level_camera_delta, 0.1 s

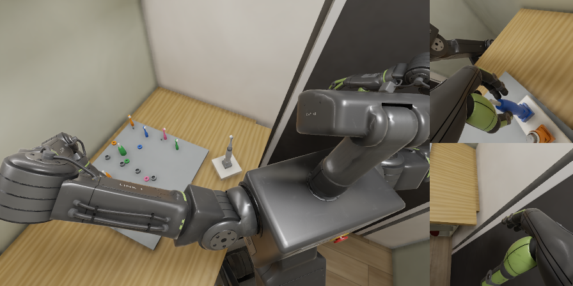R 459 498 537, 0 100 1, -57 0 82, 96, tips 15 -12 123, 21 106 124, 4 106 125, -13 107 122, -28 104 102. L -320 688 247, -1 100 0, -75 -1 66, 28, tips 15 -26 124, 23 -68 126, 6 -69 125, -10 -40 66, -21 -39 60. Base. Camera 848, 4 81 58, 100 -5 0

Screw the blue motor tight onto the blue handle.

R500500500500500500500 L501500500500448500501t500500500i500500500m500500500r500500500l501500499 B500500500
